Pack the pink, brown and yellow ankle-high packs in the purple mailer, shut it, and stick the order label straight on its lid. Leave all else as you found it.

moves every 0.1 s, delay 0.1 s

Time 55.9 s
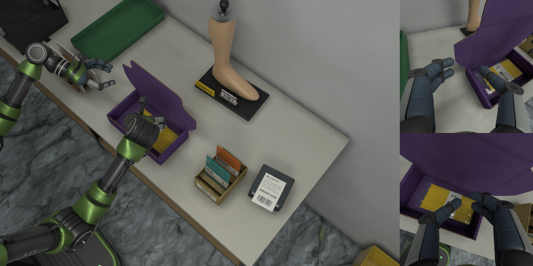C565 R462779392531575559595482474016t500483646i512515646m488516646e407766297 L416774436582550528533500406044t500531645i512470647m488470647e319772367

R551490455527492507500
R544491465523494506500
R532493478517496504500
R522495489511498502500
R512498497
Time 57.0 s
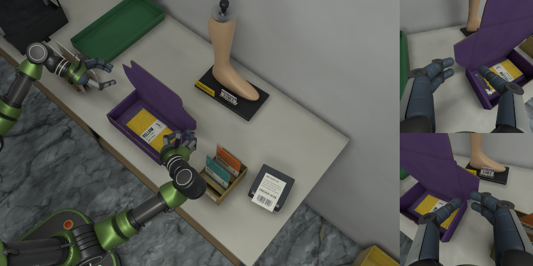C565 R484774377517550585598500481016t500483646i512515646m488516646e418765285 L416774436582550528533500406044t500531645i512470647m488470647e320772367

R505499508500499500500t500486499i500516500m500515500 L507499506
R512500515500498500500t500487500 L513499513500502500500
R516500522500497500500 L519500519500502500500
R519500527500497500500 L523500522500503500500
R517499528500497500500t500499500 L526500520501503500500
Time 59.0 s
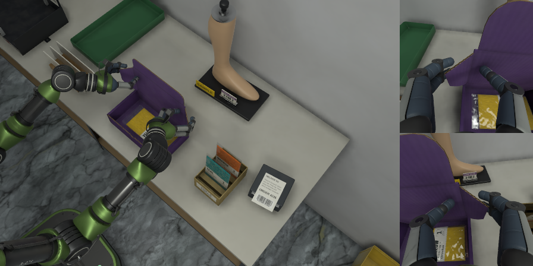C565 R483775394558550564574500433042t500471645i512529646m488531647e405769288 L433775437555550567577501436047t500533646i512470647m488469647e324772360

R487499505500511500500 L507499488500489499500
R486499506500510500500t500500501 L508499488500490500500
R486498506501511500500t500498500i500501500m500497500 L508499488500489500500
R487499506500512500500t500493501i500504501m500499500 L507498488500488500500m500505500
R488499505500512500500 L506498489500488500500
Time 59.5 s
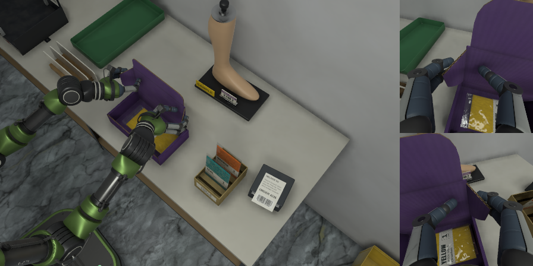C565 R479774396568550553562500421039t500474645i512527646m488533647e400771287 L435775433543550575587500450046t500531646i512470647m488467647e325773358

R490499504500509500500i500503500m500496499 L505499491500490500500t500501500m500507499
R493499503500507500500 L504499494500493500500m500508499
Rt500497500m500494499 Lm500508498
R497499501t500496500m500494499 L501499497m500508498
Rm500493499
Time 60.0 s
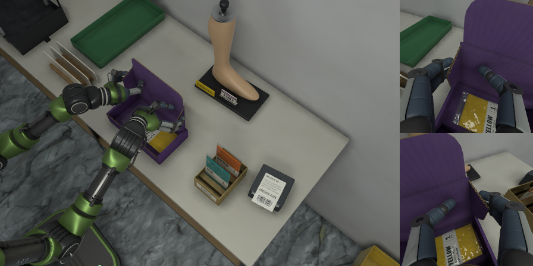C565 R476774397574550545552500415044t500470645i512530646m488533647e397771288 L437774431534550580592500461045t500531646i512469647m488468647e328772356

Rt500496501
Lm500507499
Rm500494499 Lt500501500
hold
Rt500499500i500499500 Lt500498500i500502500m500505499
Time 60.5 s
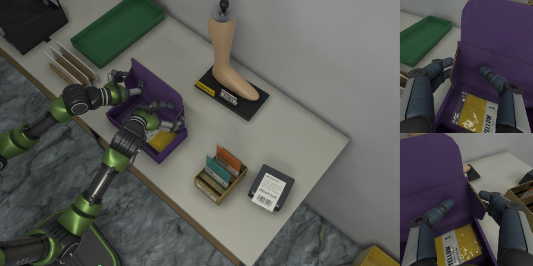C565 R476774397574550545552500415045t500468646i512530646m488531647e397771288 L437774431534550580592500461045t500531646i512469647m488470647e328772356

R499500500499499501500t500505500i500495500m500498499 L499499500498501501500t500495500i500505500m500501500
R499499500497498503500m500499499 L499499500496502502500t500495500m500500499
R500499499495496507500t500505500i500495500 L498499500493504504500t500495500i500501500m500500499
R500498499492494510500t500505500i500495500m500499500 L498499499490506507500t500495500i500499500m500501500
R500498498490493513500t500505500i500501500m500499500 L498498500486508509500t500495500m500500501
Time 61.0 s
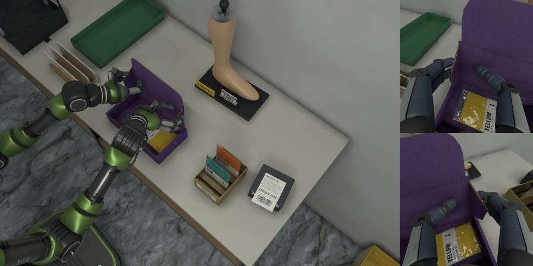C565 R476774397570555545555499416039t500473646i512526647m488532647e398770289 L436774431535555576591501458039t500526646i512471647m488469646e328772357

R500498498488492514500t500505500i500501500 L498498500484509510500t500495500
R500498498487491515500t500505500 L498498500483509510500t500495500m500501500
R499498498487490515500t500505500m500499500 L498498500483509511500t500495500
R500497497487490515500t500505500m500499499 L498497500483509511500t500495500
R500497497487491515500t500505500 L498497500484509511500t500495500
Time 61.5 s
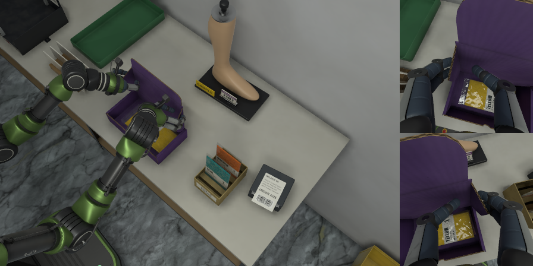C565 R476775396552575542565497424033t500481646i512527647m488534647e407766297 L436775431534575557585502447033t500518646i512469647m488467647e335769364

R501497497488491515500t500505500m500499499 L497497500484509510500t500495500i500501500
R500497498488492515500t500505500m500499500 L498497500484509510500t500495500
R499497498490493512500t500505500m500499500 L498498500486508508500t500495500
R499497499492494509500t500505500m500499500 L498498499490506506500t500495500
R499498499495496506500t500505500m500499500 L498498499494503504500t500495500
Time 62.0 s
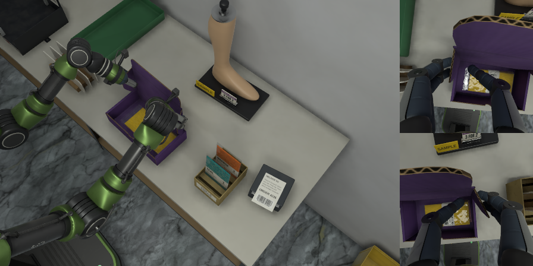C565 R476774396531589533574499433026t500488646i512527647m488536647e417758305 L435774431528589535577501436025t500510646i512469647m488467647e344763374

Rt500505500 Lt500498499i500502499m500503499
Rt500503498i500496499m500496499 Lt500494496i500507498m500508498
Rt500508495i500492498m500491498 Lt500489494i500512497m500513497
Rt500512493i500487497m500486498 Lt500488493i500513497m500514497
Ri500488497m500487498 Lt500491496i500512498m500511498
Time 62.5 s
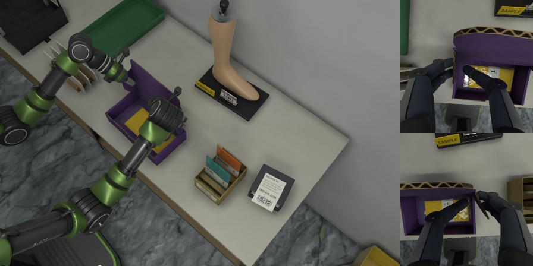C565 R476774395526592531576500435015t500497642i512525646m488534646e420755307 L435774430526591531576500435009t500500641i512474646m488474646e345761376

Rt500507497i500488497m500488498 L500499499t500495498i500511498m500508498
Rt500504499i500489497m500491498 Lt500497500i500511498m500506499
Rt500503499i500489497m500492498 Lt500496499i500512497m500506498
Rt500503499m500493498
Rt500504499i500490497m500493498 Lt500496498i500513496m500507498
Lt500496498
Ri500489497m500492499
R498500500t500504498 L500500498i500513497
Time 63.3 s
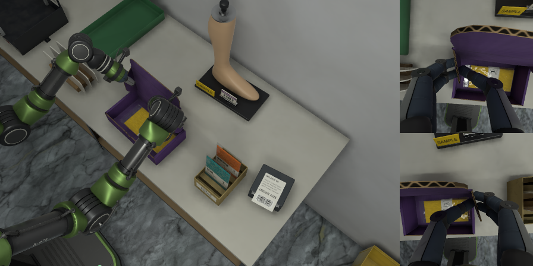C565 R476774395526592530576500435000t500507639i512520646m488525645e420755307 L435774431526591531576500435000t500494640i512476646m488480645e345761377

R497501500i500488497m500491498 Lt500495498
R496502500501500499500t500505498 L500502497501501499500
R494502500502500498500 L499503496502501498500
R490503500504500496500i500487496 L497504494503501496500i500514496m500508498
R487505500506500495500 L494506492505500494500
R483507498509500492500 L491508490508500492500
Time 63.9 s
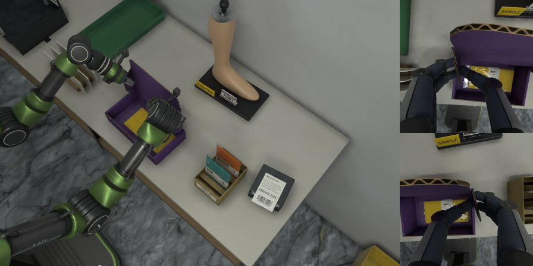C565 R475775395528590532576499435000t500507640i512520646m488525646e419757306 L434775430528590533576500435000t500494640i512475646m488479645e344762375

R480510494512500489500i500484495 L489511487512500489500
R478513490515499486500 L486514483515501486500t500495497m500507498
R478516486517499484500i500481494m500493498 L484518481517501483500
R478518485519499483500m500494499 L483521481518501482500i500515496
R479521485520499482500i500481495m500495499 L483523481519501481500
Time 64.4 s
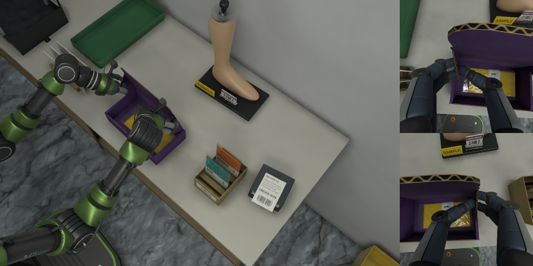C565 R468778391545575548575498434000t500508640i512524647m488523645e403769290 L429778424543575549576499435000t500494640i512475646m488480645e326772360

R480523485520499481500i500480494 L485525482520501480500
R481523485520499481500 L486526483520501480500
R483522486519499482500 L486525485519500481500
R487521487517499484500 L487523489517500484500
R491518489514499487500 L489520492513500487500
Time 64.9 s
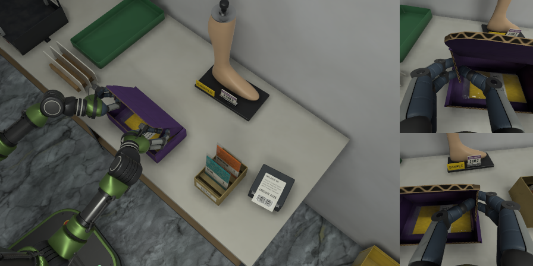C565 R463785385559548565575497434000t500507640i512524647m488523646e388775273 L424786419559548565575497434000t500494640i512474646m488480645e308775347

R495514490510500490500 L490515496510500490500
R497510492507500493500t500505497 L491511498507500493500
R498506494504500495500 L493508499505500496500
Rt500507496m500495499 Lt500493496
Rt500508495 Li500512497m500508498
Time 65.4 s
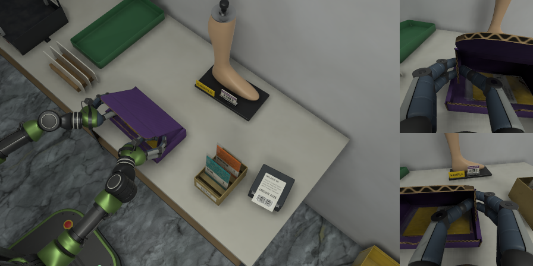C565 R461790382564529571575497433000t500506641i512521647m488522645e381775265 L420792418564529571575497434000t500494640i512478646m488479645e299775341

Li500511497
hold
R499500499
R499500499 Li500510497
L499500499t500497498i500504499m500504499
L498500500t500501500i500499500m500499500
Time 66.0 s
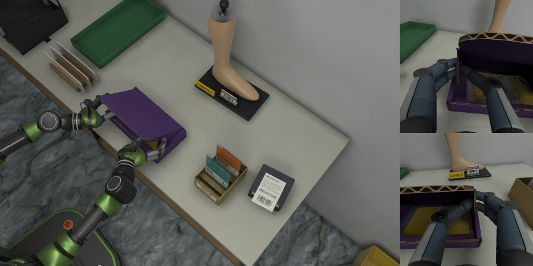C565 R461790381565528571574496433000t500506641i512521647m488522646e381775265 L420792418564528571575497434000t500494640i512478646m488479646e299775341

L496500502t500502500i500498500m500498500
Rt500509494m500497499 L493500505t500503500i500497500m500497500
L491499506t500504500i500496500m500497500
L489498505t500519503i500491500m500491500
L484495498t500528503i500492500m500491500
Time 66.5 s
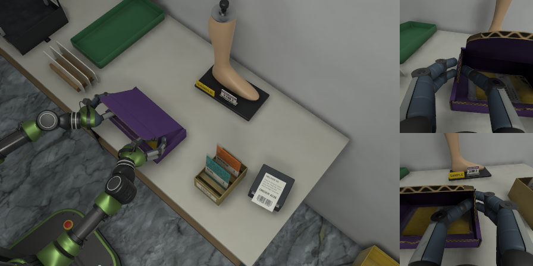C565 R461790381565528571575496433000t500506641i512521647m488522646e381775265 L418792419564528571575497434006t500499641i512475646m488475646e299775340

L479492490t500527502i500496500m500495500
L473491484t500516502i500501500m500500501
L469490482t500505501i500504500m500504500
L468492485t500500501i500506500m500506500
L469493491i500504500m500505500
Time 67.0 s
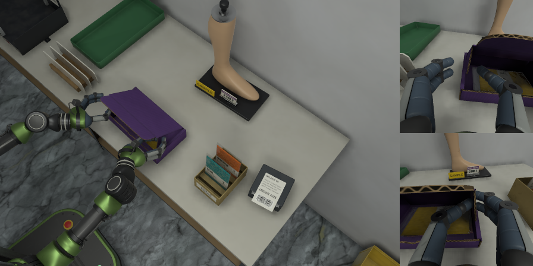C565 R461790381565528571574496433000t500506641i512521647m488522646e381775265 L409790415564528571575497434042t500528645i512470647m488469646e292774335

L474496496
L480497500
Rt500510494i500484495m500497500 L488498500
hold
hold
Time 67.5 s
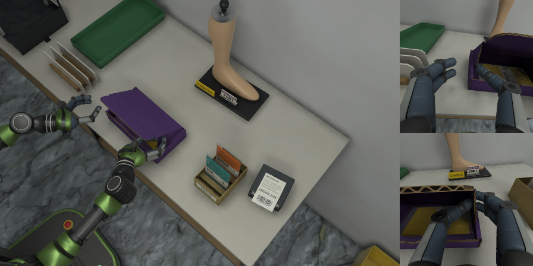C565 R461790381565528571574496433000t500506641i512521647m488522646e381775265 L399788413564528571575497434037t500527645i512474646m488474646e286772328

L499500499
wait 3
L497496505498501499500
L494491512496501499500
Rt500511493 L491483523492502498500
L490477531490504498500
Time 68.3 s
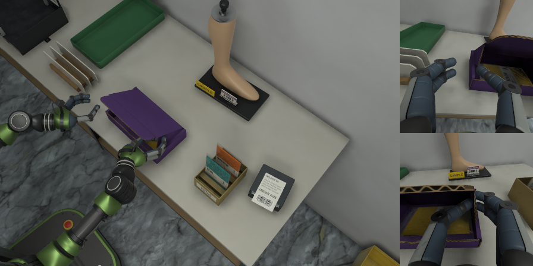C565 R461790381565528571574496433000t500506641i512521647m488522646e381775265 L398787415565529570574495433037t500527645i512474646m488474646e287772327

L494471537487508499500
L501468539486512501500
L513471534486516503500
L525477526487519505500
L537483515488520506500
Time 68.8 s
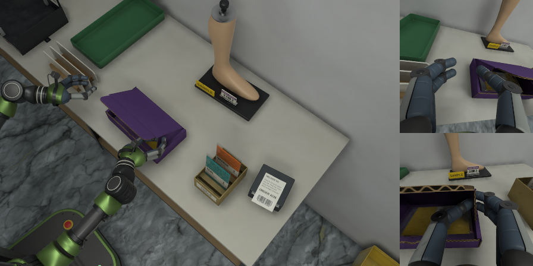C565 R461790381565528571574496433000t500506641i512521647m488522646e381775265 L398777429573540556566482427037t500527645i512474646m488474646e302775338

L546488506489520507500
L554495497489519507500
L560500491490518508500
L563506486490516508500
L565508483490515508500
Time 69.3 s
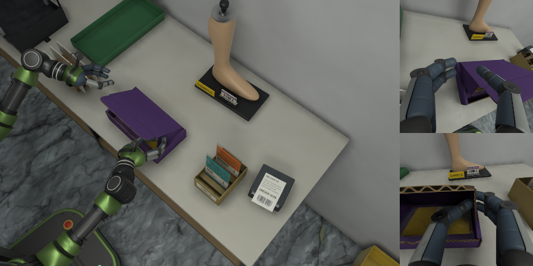C565 R461790381565528571574496433000t500506641i512521647m488522646e381775265 L417773431580554526545474415037t500527645i512474646m488474646e318773364

L565510481490514508500
L565510481490514508500
L564511481491513508500
L563511482491513508500
L558511483492512507500
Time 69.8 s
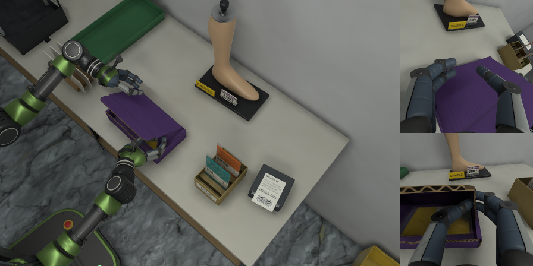C565 R461790381565528571574496433000t500506641i512521647m488522646e381775265 L445778424576565500530466411037t500527645i512474646m488474646e338764379

L551510485492511506500
Rt500511492m500498500 L538510488494508505500
L525508491496505504500
L512506495
L505504498
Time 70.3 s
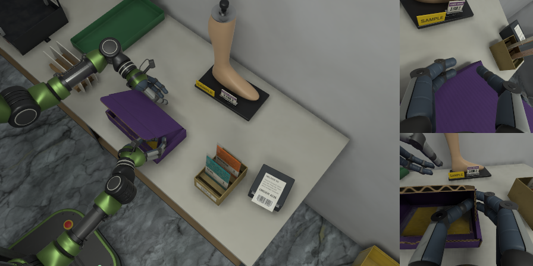C565 R461790381565528571574496433000t500507640i512521647m488522647e381775264 L465783418568571483521458411037t500527645i512474646m488474646e356749388

hold
hold
hold
L498501498t500505500i500495500m500495500
L498503498t500513500i500487500m500487500
L498506497t500521500i500479500m500479500
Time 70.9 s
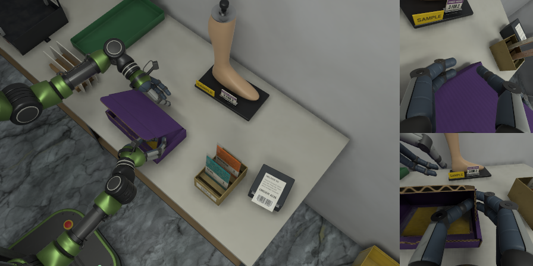C565 R461790381565528571574496433000t500506640i512521647m488522647e381775264 L466784418568571482520458411041t500530645i512471647m488472646e358747388

L497509496t500525500i500475500m500475500
L496514494t500524500i500475500m500475500
L495518494t500519500i500481500m500480500
L494521493
L494522493
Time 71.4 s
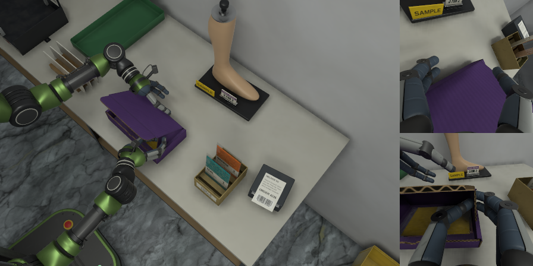C565 R461790381565528571574496433000t500506640i512521647m488522647e381775265 L465790416568571482520458411109t500564646i512438647m488437647e357749387

L493520493501500500500
L494517493
L495512494
L496507496
L497504497
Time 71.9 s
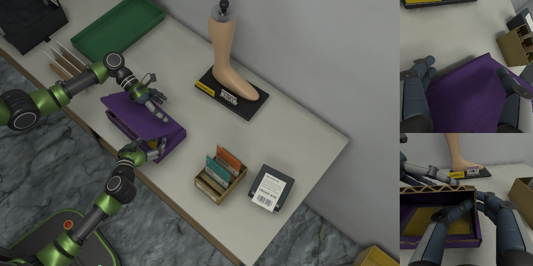C565 R461790381565528571574496433000t500507640i512521647m488522647e381775265 L463797414568571483520459411115t500567646i512435647m488435647e355751385

hold
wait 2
R500500499t500509494i500487496
R501500498t500503498i500496499m500499500
R502500496t500499500i500501500m500501500
R504500495t500498500i500502500m500502500 L499499499501501499500
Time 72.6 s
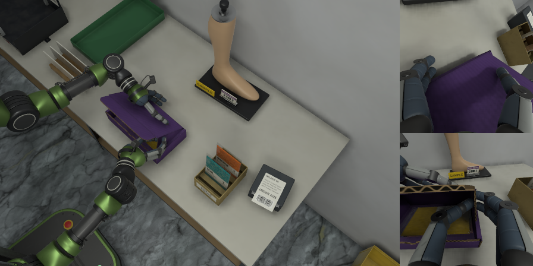C565 R461790381565528571574496433000t500506640i512521647m488522647e381775265 L462798413568571483520459411115t500567646i512435647m488435647e354752385

R504499492t500497500i500503500m500504500
R502497489t500496500i500504500m500505500 L498499499
R495494484t500483502 L498499499500500500500
R488492480t500478503i500500499m500500499
R481488482499499502500t500479503i500497500m500497500
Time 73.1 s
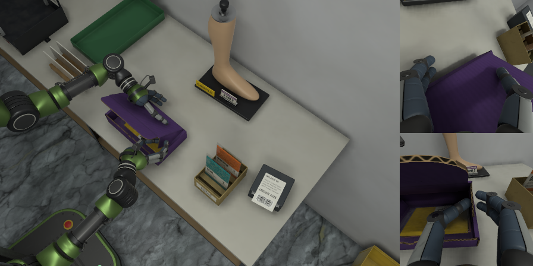C565 R462790378565529571575496434012t500497642i512526647m488527647e380775263 L462798413568571482519459411115t500567646i512435647m488435647e354752385

R475485487498498504500t500490502i500495500m500494500
R469483495494497507500t500498501i500494500m500493500
R464482501491496510500i500496500 Lt500499500
R457480506487495513500
R452475508485494514500
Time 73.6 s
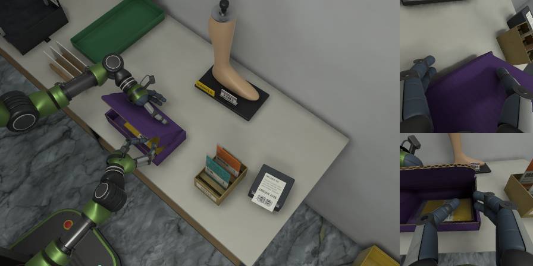C565 R451784373560537571577498436023t500480645i512520647m488520646e375775258 L462798413568571482520459411115t500567645i512435647m488435647e354752385

R449467511485495513500
R449462514487495511500
R455459518490496509500
R463461521493497506500
R475469520495498504500 Lt500499500
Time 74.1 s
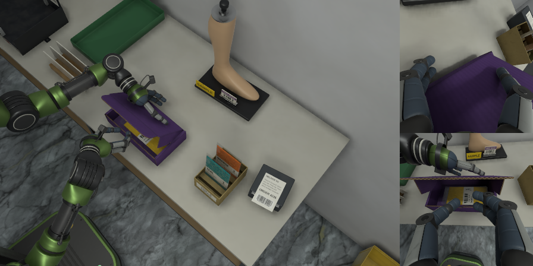C565 R431772378547559565581499442022t500480645i512519647m488519646e380775263 L462798413568571482520459411115t500567645i512435647m488435647e354752385

R484479516497499503500
R492490510
R497497505
hold
hold
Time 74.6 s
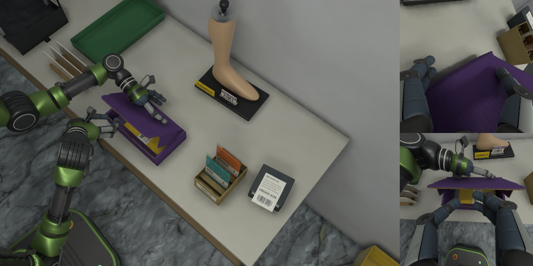C565 R424764384544564563582500443022t500480645i512519647m488519646e385775273 L462798413568571482520459411114t500566645i512435647m488435647e354752385

hold
R500500501t500504501i500495500m500496501
R501501502499500500500 L499500498
R503501504498500501500t500505500i500495500m500495500 L498500497
R504502505t500506500i500494500m500494500 Lt500500501
R506502506498499502500t500506500i500495500m500494500 L497499496
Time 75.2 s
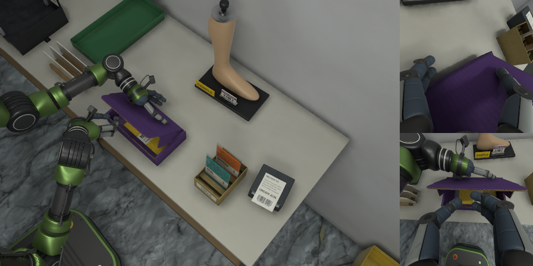C565 R425764386543565562582500443013t500485646i512514647m488515647e386775275 L462798413568571482520459411114t500566645i512435647m488435647e354753384

R506502507498499502500t500506500i500494500m500494500 L497499496
R506503507497499502500t500506500i500494500m500494500 L497499496500499500500
R506504506t500505500i500494500m500494500 L497500496
R504506505499500500500t500503499i500497499m500497499
R502509502501500499500t500508496i500494497m500493497 L498499497500499500500
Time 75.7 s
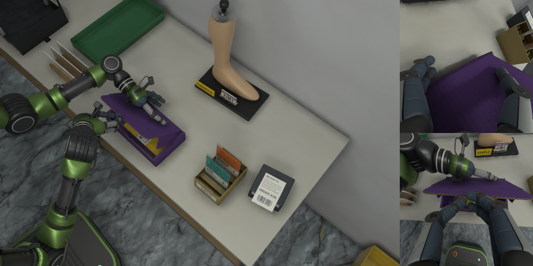C565 R427766388541568561583500444000t500493646i512507647m488507647e388774279 L461798412568571483520459411114t500566646i512435647m488435647e353754383

R500513500504500497500t500513493i500490495m500490495 L498499497499499501500t500500499
R499519498506500496500t500515492i500488494m500488494 L498499498498499501500
R498525497508500494500i500489495m500489495 L499499498498499501500
R498530496509501493500 L498499498497498501500t500496501i500503500m500504500
R499532496509501494500t500511495 Lt500495501m500506501
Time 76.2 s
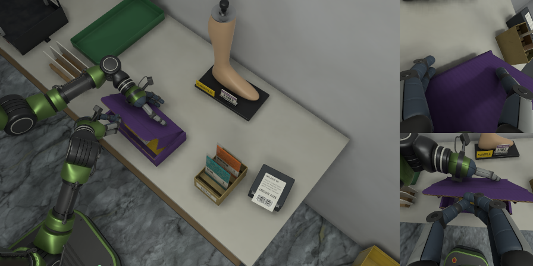C565 R427770388543563565583500445000t500499642i512504645m488503645e385775273 L461797411568571483522457412115t500566645i512435647m488433646e352754383

R500533498507501495500 L497500498497497501500t500501500i500498500m500504501
R503532502
R504530506502500498500 Lm500506502
R507528509 L497505497m500510503
R508527510499500500500 Lm500515505
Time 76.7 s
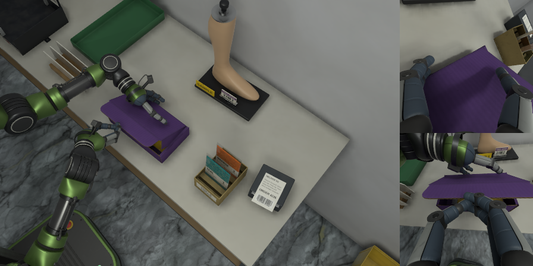C565 R425780386548553570583500444000t500502640i512504645m488503645e380775262 L461796412569570482521457412119t500566646i512434647m488424643e353753384

R510525512498500501500 L496505494497497502500m500517506
R509521510497500502500 L496505494498497502500m500518506
R507517507496500503500 L496505493499498501500m500518505
R506515505495500504500 L496505493500499500500m500517504
R505513505494500504500 L497505493501501499500m500515503
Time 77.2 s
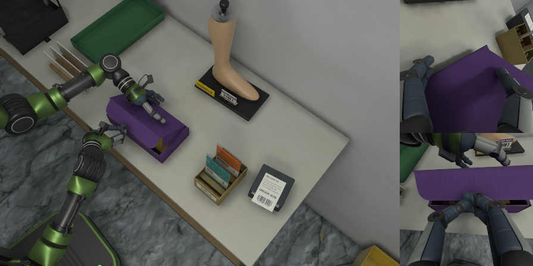C565 R428790390547555569583500444000t500501641i512502645m488503645e381775264 L461796412568571483522458412117t500567646i512434647m488432646e352754383

R505513505493500504500 L497505494501501499500m500513502
R505510505494500504500i500491496 L498505495501501500500
R504508504495500503500 L498504495500500500500m500511502
Lm500509502
hold
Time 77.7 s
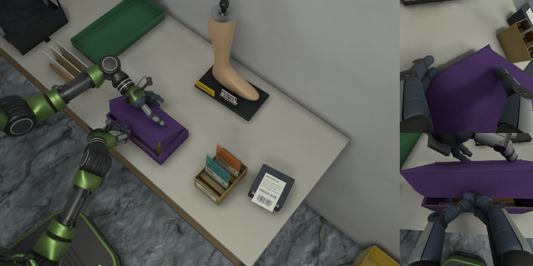C565 R430794392544563564583500444000t500501642i512502645m488502645e383775269 L460797412568572484519462410114t500567646i512434647m488438647e352755382

Rt500506497i500493497m500492496 Lm500508502
Rt500500501i500499500m500498499 Lm500507502
Rt500496502i500502501m500501500
Rt500496502m500501500 Lm500506502
Rt500496501i500502501
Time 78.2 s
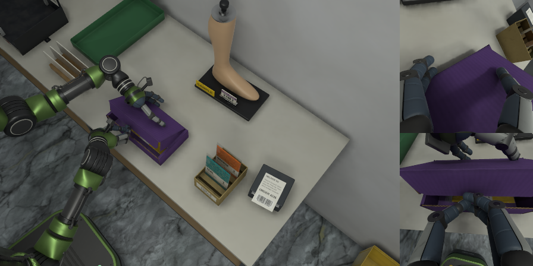C565 R430795392543564563583499444000t500499643i512503645m488504646e384775270 L460797411568571484519462410114t500567646i512434647m488437647e352755382

R502501499500500501500 L498504496499500500500m500506502
R503503499499499501500i500502501 L498504496500500500500m500505502
R505505497498498502500t500496501i500503501m500501500 L497505496502501500500
R508507496496498502500 L497506495505503500500
R509508496495498503500 L496507495507504499500m500505501
R508509498495499503500i500505502 L496508494508504499500m500504501
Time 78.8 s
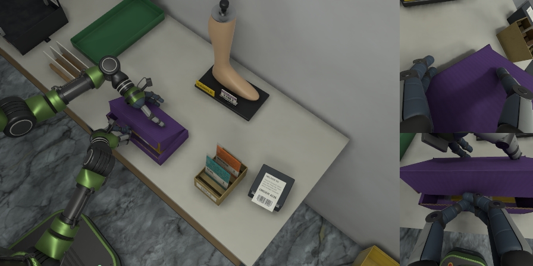C565 R431796391541566563584500446000t500498642i512502644m488504646e384775271 L460797411568572486518464408115t500567645i512434647m488436647e351756382

R505508499496499503500t500496501 L495508494509504500500
R503507500497500502500 L495509494510504500500
R502504500498500502500i500505502m500502501 L495511494511505501500m500502500
R501501500i500505502 L495512494512505501500m500501500
R500498499t500496502i500505502 L495513495512504501500
